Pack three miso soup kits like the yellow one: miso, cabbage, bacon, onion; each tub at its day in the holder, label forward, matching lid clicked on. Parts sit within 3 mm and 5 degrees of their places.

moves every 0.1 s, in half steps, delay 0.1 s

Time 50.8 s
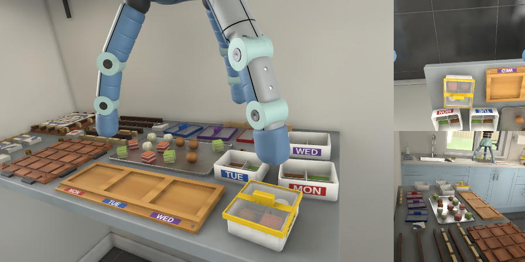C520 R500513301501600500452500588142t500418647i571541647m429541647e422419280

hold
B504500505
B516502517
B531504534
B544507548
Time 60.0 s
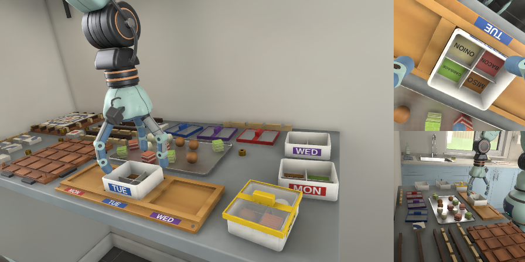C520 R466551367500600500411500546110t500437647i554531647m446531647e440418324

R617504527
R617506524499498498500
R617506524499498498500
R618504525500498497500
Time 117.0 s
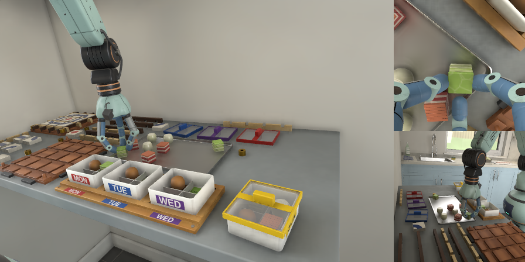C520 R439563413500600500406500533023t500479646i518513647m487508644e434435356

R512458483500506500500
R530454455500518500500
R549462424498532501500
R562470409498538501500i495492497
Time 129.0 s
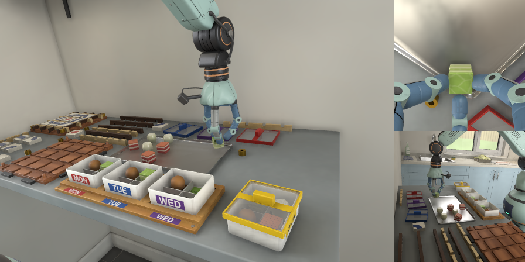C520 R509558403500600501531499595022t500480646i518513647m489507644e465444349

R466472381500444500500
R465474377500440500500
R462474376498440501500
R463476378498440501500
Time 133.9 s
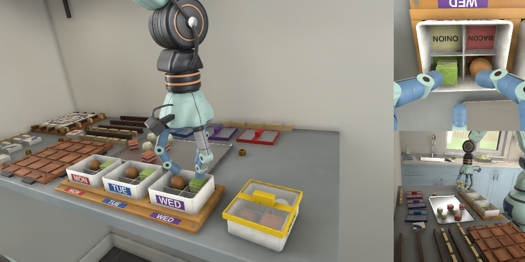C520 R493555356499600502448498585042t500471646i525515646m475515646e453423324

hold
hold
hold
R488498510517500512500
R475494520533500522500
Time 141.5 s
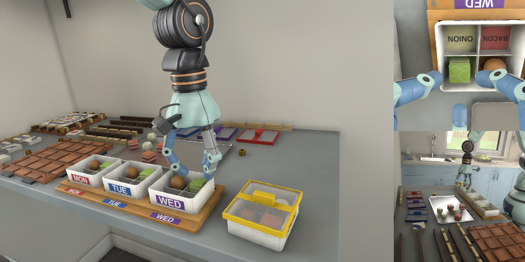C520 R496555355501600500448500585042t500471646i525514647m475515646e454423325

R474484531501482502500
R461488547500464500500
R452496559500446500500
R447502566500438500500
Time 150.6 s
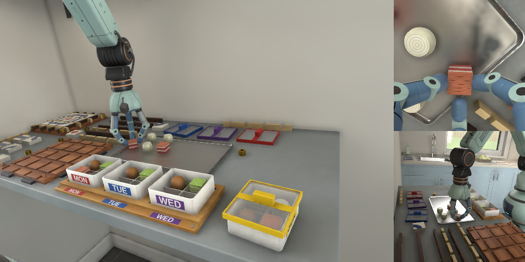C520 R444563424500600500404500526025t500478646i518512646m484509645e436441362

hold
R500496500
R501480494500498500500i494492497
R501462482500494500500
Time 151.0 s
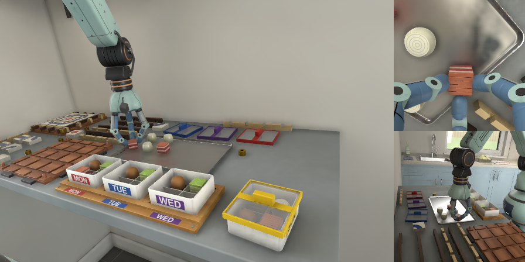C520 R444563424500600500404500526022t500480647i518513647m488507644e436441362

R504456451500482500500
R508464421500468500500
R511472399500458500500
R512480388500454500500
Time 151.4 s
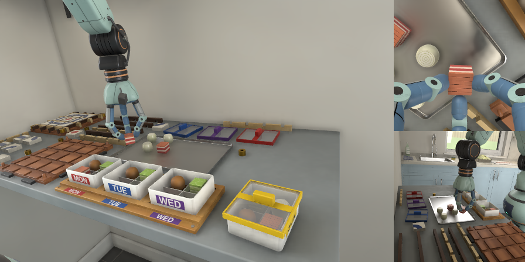C520 R444555414500600500401500513022t500480647i518513647m488507644e436432352

R512484385500454500500i495491497
R512484385498454501500
R511484383498454501500
R510486389498454501500
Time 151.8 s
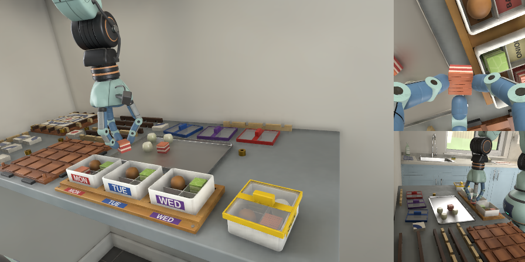C520 R447551390500600501402500478022t500480647i518512647m488507644e436422335

R508498401497458500500
R507514420497464500500
R505530452498474501500
R502538478500482500500
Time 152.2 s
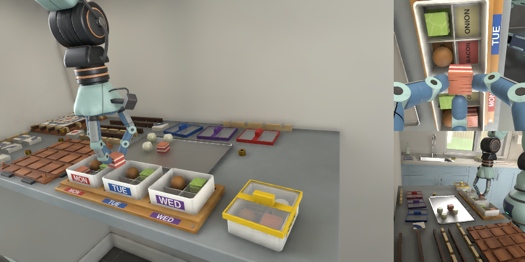C520 R449551368500600501414500449022t500480647i518512647m488507644e434417322

R501526494
hold
hold
hold
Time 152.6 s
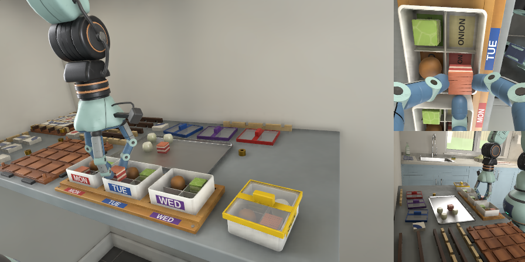C520 R450556365500600501418500442022t500480647i518512647m488507644e436418325

R501500502499504498500
R503502503500506500500t500505498i496494498
Rt500502499i499498499
R500500500500502500500t500499500i501500500m499501500
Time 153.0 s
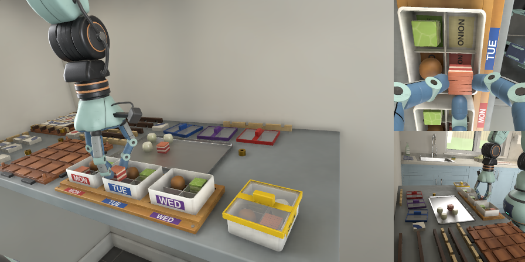C520 R450556365500600501417500444022t500480647i518512647m488507644e436418325

Rt500497500i503501500m497502500
Rt500495500i504502500m495503500
Rt500492500i506503500m491505502
Rt500495500i504501500m491505502
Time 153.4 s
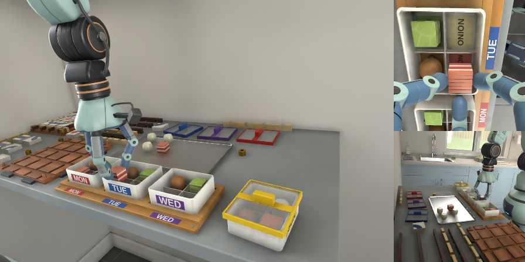C520 R450556365500600501416500445028t500476647i521514647m485509644e436418325

Rm493504502
hold
Rm498501501
hold
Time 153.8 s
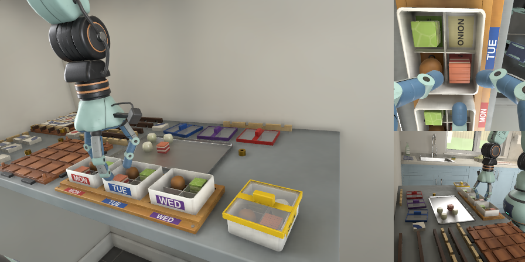C520 R450556365500600501416500445041t500471647i525515647m477514646e436418325

hold
R507492512500506500500m499500500
R513484526500518500500
R515486531500540500500
R515494531500558500500
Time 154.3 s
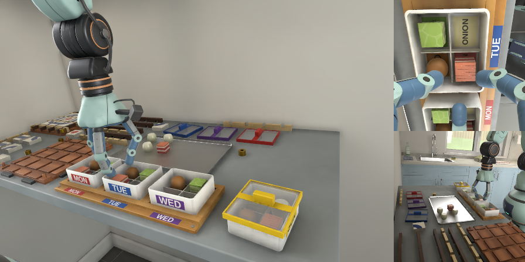C520 R451554368500600501413500450041t500471647i525515647m476514647e436418325

R515500531500566500500
R515500531499568498500
R515500531499568498500
R514500533500566500500
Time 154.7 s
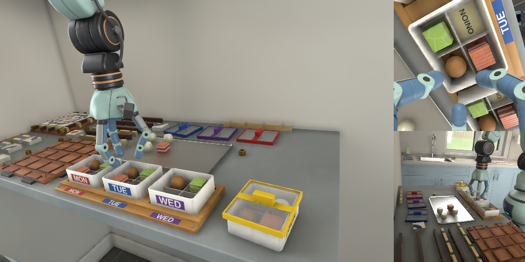C520 R454554375500600500400500496041t500471647i525515647m475514647e438420329

R515502531500566500500
R515504531500568500500
R515504531502568499500
R515502531502568499500
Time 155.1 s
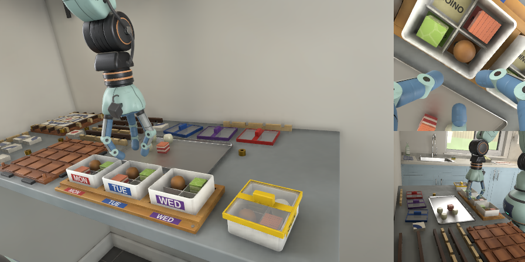C520 R458554382500600500411500545041t500471647i525515647m475514647e440422333

R515502531500568500500
R515502531500570500500
R515502531499568498500
R515504531499566498500
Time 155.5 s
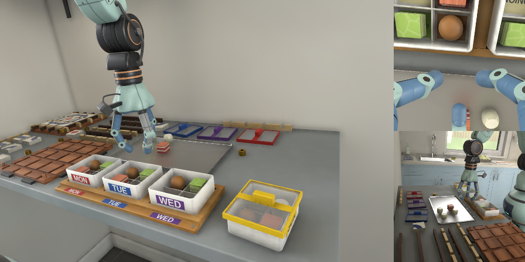C520 R461554389500600500445500584041t500471647i525515647m475514647e442425338

R515504531502568499500
R515502531502568499500
R514502530500566500500
R515504531500568500500
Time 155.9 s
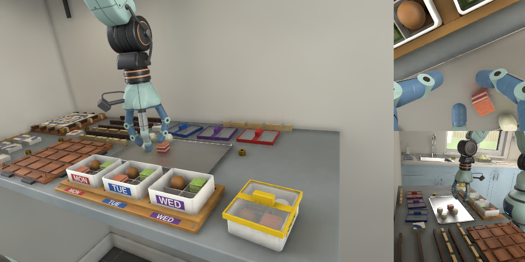C520 R464555396500600500493500600041t500471647i525515647m475514647e443428342

R515504531500568500500
R515504531500566500500
R515504531500568497500
R514506530500566497500
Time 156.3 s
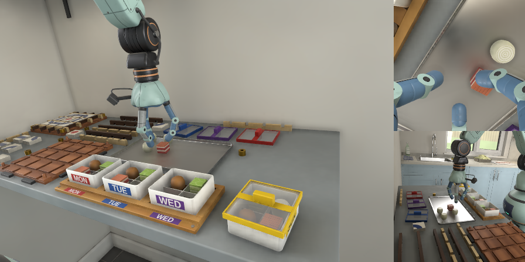C520 R467556403499600500543501590041t500471647i525515647m475514647e445431347

R513508528502556499500
R512510524500544500500
R507506515500526500500
hold
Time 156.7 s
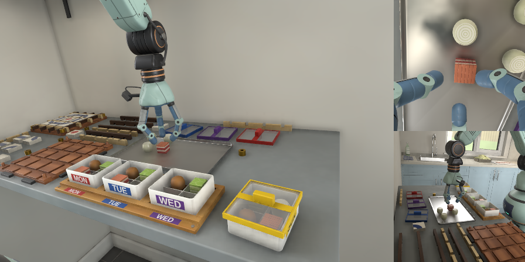C520 R470557409500600500577500564041t500471647i525515647m475514647e447435351

hold
hold
R503512500
R504524499
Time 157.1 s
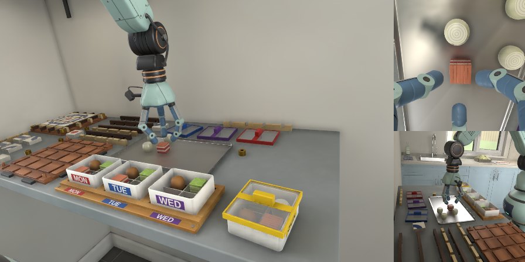C520 R471558409500600500579500561041t500471647i525515647m475514647e447435351

R504526499
R502520499
R500512500
hold
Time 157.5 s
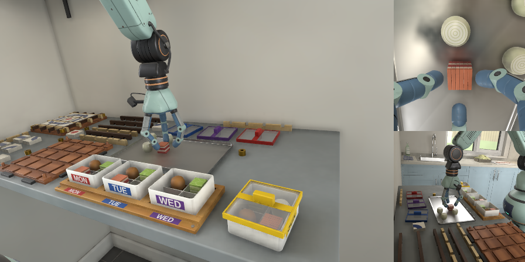C520 R471563409500600500579500561041t500471647i525515647m475514647e449438354

hold
Rt500507500i494496500m505497500
Rt500513500i489493500m510494500
Rt500509499i492495499m508496500
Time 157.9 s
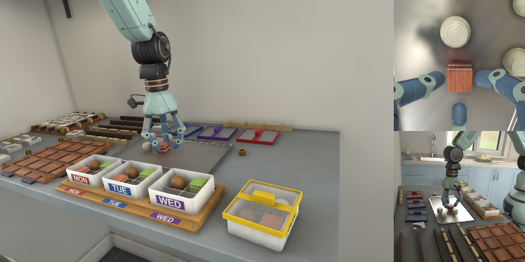C520 R471563409500600500579500561036t500475647i523513647m477513647e449438354

Rt500503498i494497497m504498498
Rt500503497i494495496m502499498
Ri495495497
Ri497495498
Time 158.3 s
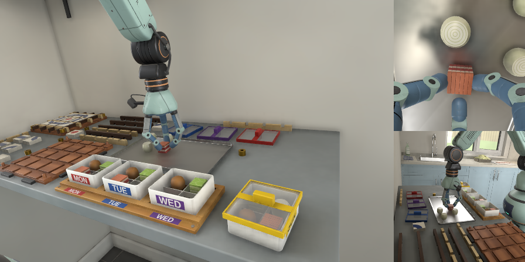C520 R471563409500600500579500561026t500478646i518512647m484509645e449438354

Ri498495498
hold
R499496498
R501478494500498500500
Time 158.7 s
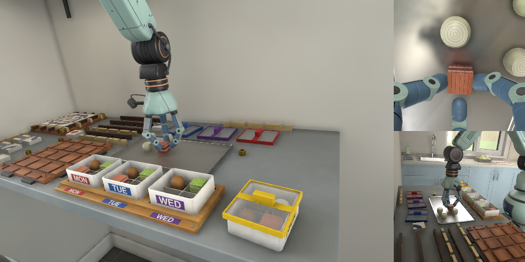C520 R471563409500600500579500561026t500478646i519512646m484509645e449438354

R503460485500492500500
R507458458500472500500
R511466434501450502500
R514476419501438502500
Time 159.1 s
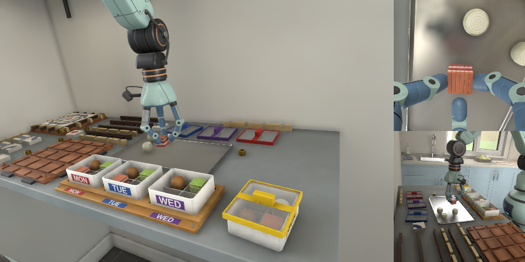C520 R472556403500600500569500573026t500478646i519512646m484509645e447433348

R515484413500436500500
R514488412498436501500i497494498
R513488415498438501500
R513488415500438500500
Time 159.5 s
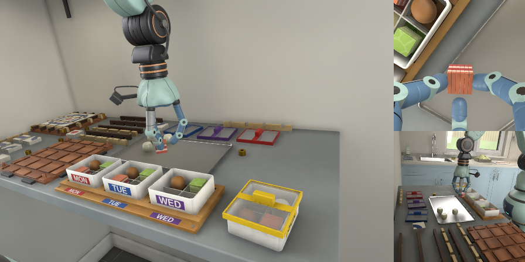C520 R476552384500600501527499596026t500478646i519512646m484509645e446425336

R513486415499436498500
R513486415497436500500
R515490416498436501500
R514502422500440500500
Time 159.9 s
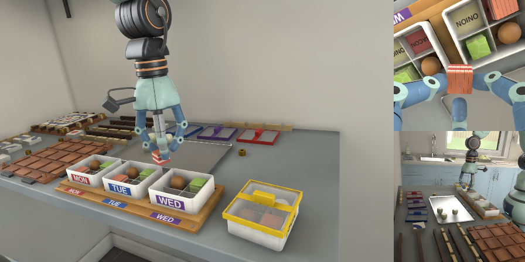C520 R479549365500600501480499598026t500478646i520512646m484509645e444420325

R510514430500444500500
R506530457497456500500
R504538479497468500500
R502526493500484500500
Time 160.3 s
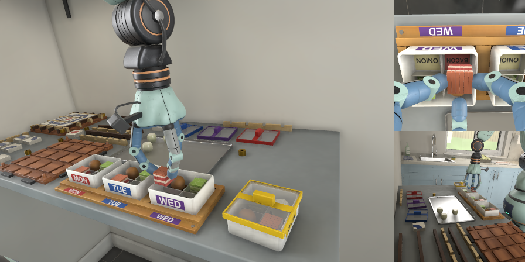C520 R481554352500600500445500584026t500478646i520512646m484509645e444419320

R502508499500494500500
hold
hold
R500500500500506500500
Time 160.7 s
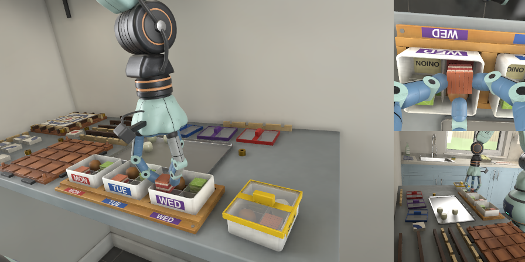C520 R481556352500600500441500581026t500478646i520512646m484509645e447420322

R500500500500510500500t500503499i498496499
R500500500500508500500t500501500i499499500
Rt500499500i501501500m499501500
Rt500497500i503501500m497502500
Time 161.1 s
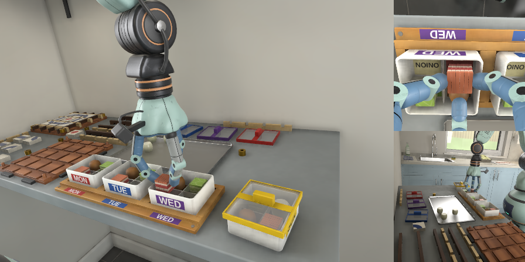C520 R481556352500600500445500584027t500477647i520512647m484509645e447420322

Rt500495499i504502499m495503500
Rt500496500
Ri502501500m496502501
Rm496502501
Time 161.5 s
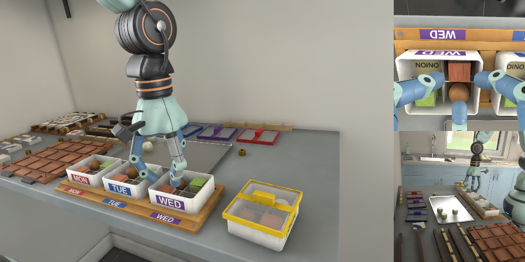C520 R481556352500600500445500584036t500473646i524514646m480512645e447420322

Rt500499500
Rm497502501
Rm498501501
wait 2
R492490522
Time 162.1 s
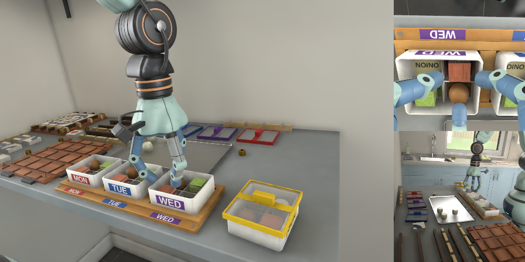C520 R481556352500600500445500584040t500472646i524514647m476514646e447420322

R483482549
R471486582
R462498605
R457504619500500500500
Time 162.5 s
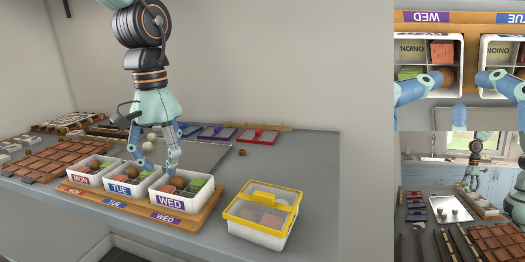C520 R478553362500600500445500584041t500472646i524514647m476514647e445420325

R456508620
R457508619
R457508619
R456508620
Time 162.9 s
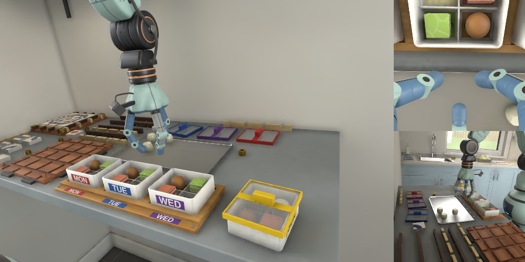C520 R468554388500600499445501584041t500472646i524514647m476514647e444426338

R458510616
R466512592
R478514562502500499500
R490508532
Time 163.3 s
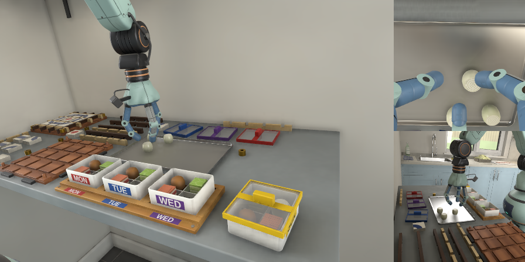C520 R459556412500600499445501584041t500472646i524514647m476514647e442434352

hold
R500500500
hold
R500502500
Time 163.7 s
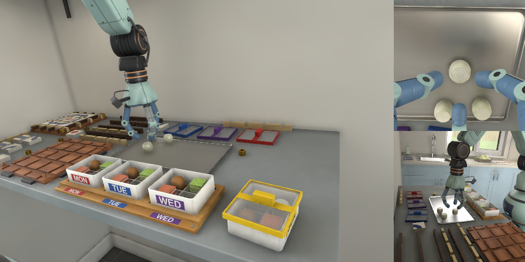C520 R457557416501600500445500584041t500472646i524514647m476514647e442436355

R501512502
R504524505
R504526505
R500522503
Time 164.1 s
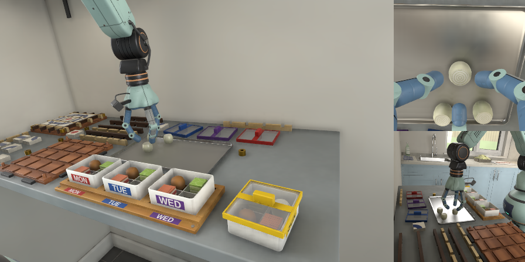C520 R458560417500600500445500584041t500472646i524514647m476514647e442437356

hold
R500504500
hold
Rt500511500i490494500m510494500
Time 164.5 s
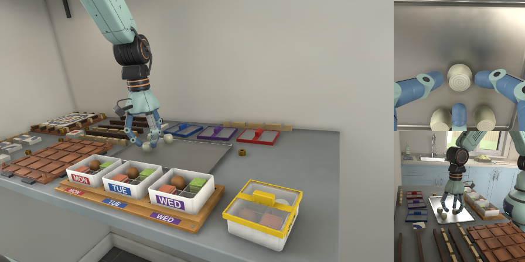C520 R458563417500600500445500584041t500472646i524514647m476514647e443439358

hold
Rt500512500i489494500m511494500
Rt500501499i497498498m502499498
Rt500502497i496495496m502499497
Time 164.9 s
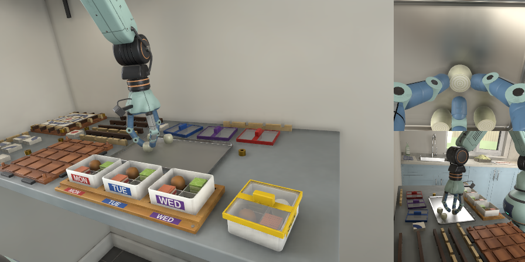C520 R458563417500600500445500584023t500480648i518512648m485508647e443439358

hold
Rt500508498i493493497m505497499
hold
hold
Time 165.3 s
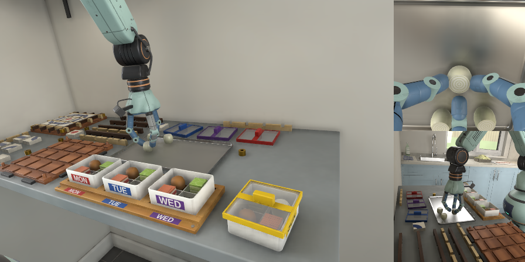C520 R458563417500600500445500584021t500480646i517511646m488507644e443439358

hold
hold
R495476491i494491497
R488452476
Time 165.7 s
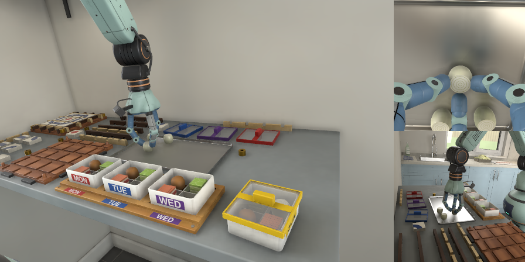C520 R458563417500600500445500584018t500481647i516512647m490505644e443439358

R472448446
R456458417
R447470396
R442484387498500501500
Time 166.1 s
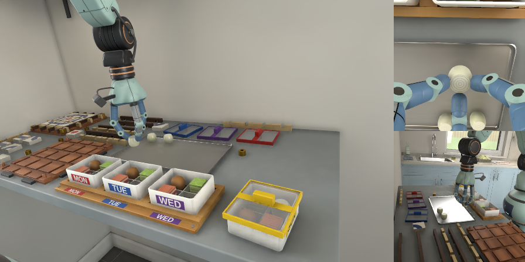C520 R451552403501600501445500584018t500480647i517512648m490505644e438429346

R441496386
R444504389
R459518420
R477530452
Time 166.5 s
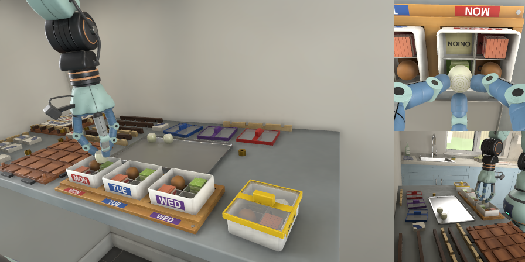C520 R439552379500600501445500584018t500480647i517512648m490505644e433419330

R489522480
R496508495
hold
hold
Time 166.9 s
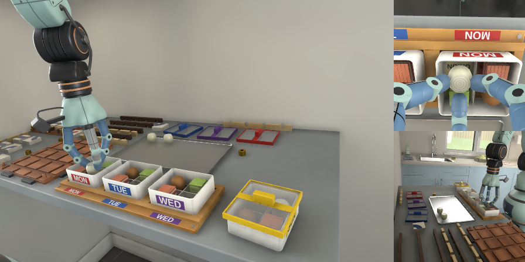C520 R436556375500600500445500584018t500480647i517512648m490505644e432419330

hold
R502502499t500505498i496494497
Rt500502499i499498499
Rt500499500i501501500m499501500
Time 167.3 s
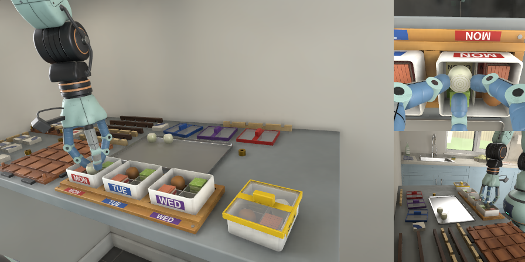C520 R437556375500600500445500584018t500480647i517512648m490505644e432419330

Rt500497500i503501500m497502500
Rt500495500i504502500m495503500
Rt500490499i508503499m488507501
Rt500493499i506502499m488507502
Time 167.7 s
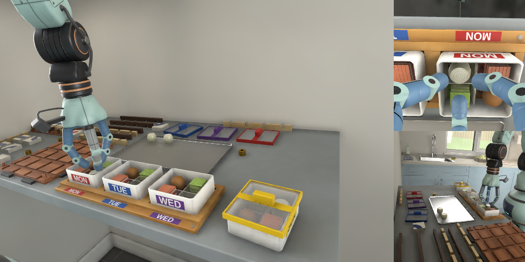C520 R437556375500600500445500584026t500476647i520514648m487507644e432419331

Rt500497500
Ri501499499
Rt500501500i500499500m498501501
hold
Rm499501501
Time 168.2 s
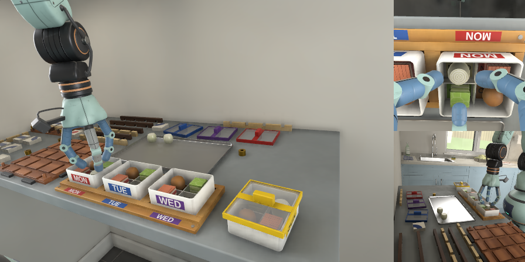C520 R437556375500600500445500584041t500472646i525514647m476514647e432419331

hold
R503500500500500497500
R518498501500500487500
R537496501501500476500
R544500503501500473500
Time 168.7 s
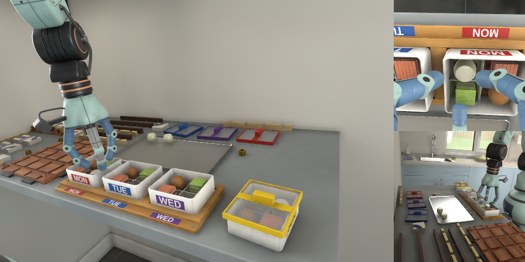C520 R440556375506600500445503584041t500472646i525514647m475514647e432419330

R541504503501500476500
R525504503502500486500
hold
R500500500500500497500
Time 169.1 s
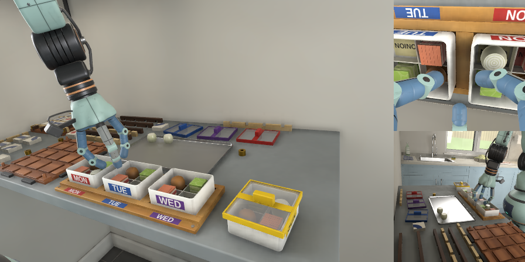C520 R447556376520598501446510584041t500472646i525514647m475514647e432420332

hold
hold
R500504500
R499506498
